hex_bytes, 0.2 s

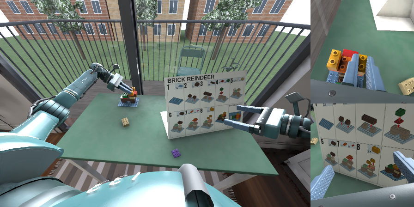R 316 308 278, -58 42 70, 77 0 64, 110. L -157 368 527, 78 62 -6, -8 0 -100, 14. Base. Camera 483, 0 67 75, 100 0 0

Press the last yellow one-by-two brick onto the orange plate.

8008008008008008000007FD81C7FC800800800FF4800800800
